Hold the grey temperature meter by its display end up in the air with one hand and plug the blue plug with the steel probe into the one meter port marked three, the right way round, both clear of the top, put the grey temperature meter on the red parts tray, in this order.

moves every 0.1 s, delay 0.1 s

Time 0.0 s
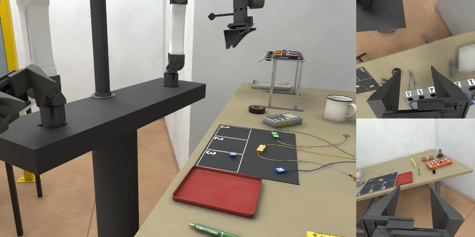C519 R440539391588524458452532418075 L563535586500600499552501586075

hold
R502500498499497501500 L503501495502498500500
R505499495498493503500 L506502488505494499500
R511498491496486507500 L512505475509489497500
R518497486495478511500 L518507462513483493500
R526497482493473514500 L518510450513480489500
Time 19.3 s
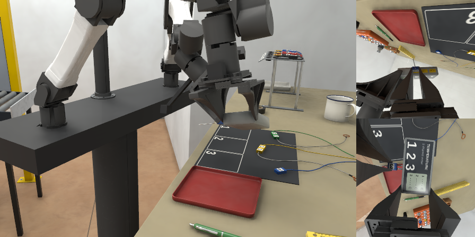C519 R539553398522597487583475450066 L536563415559553439551533579015

R501499501501500500500 L503500499
R499500503501500501500 L504499498500500499500
R498501504 L505498498499499499500
R497501504502499502500
hold
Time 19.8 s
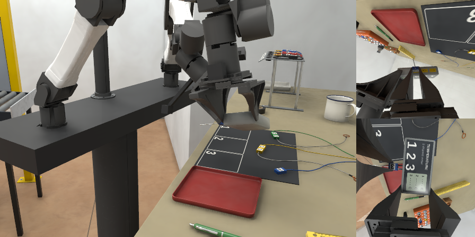C519 R539554398521597486582475449066 L536563414559553439551533579015

L504498499
hold
hold
hold
L503498499500500500500
L503499499
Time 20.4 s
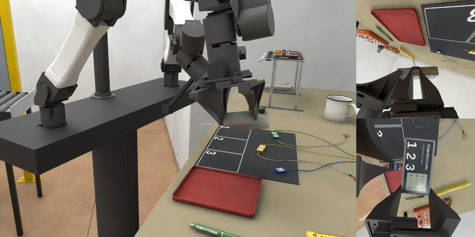C519 R539553398521597487583476449066 L537563414559553439551533579015

hold
hold
R491503508503498504500 L510493498497498498500
R484506513505497507500 L517487496495496497500
R476508517507496511500 L523482495494494496500
R470510520508494514500 L528476493492493495500
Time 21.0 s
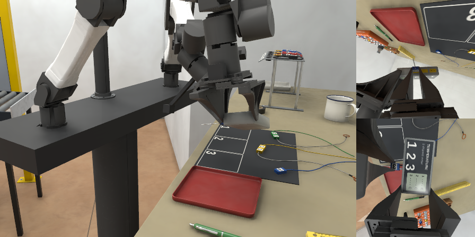C519 R539554398520597488583476449066 L538562414559554440551533579015

R463511524509493517500 L532470491489492494500
R455514528510492521500 L536466490487490493500
R447516532512490525500 L540461489485488492500
R500500500500500500500 L500500500500500500500
hold
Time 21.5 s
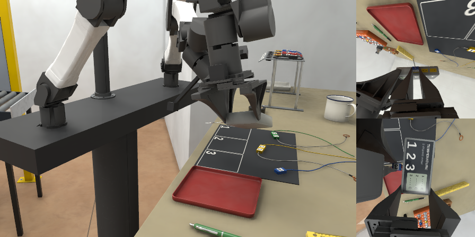C519 R540554399521597489582476448066 L541562414558556440550533580015

hold
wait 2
L502498499
R498498500500499501500 L499500498500499499500
R501495497499499499500 L495503498500500500500
R505492495498499496500 L493506498501501501500
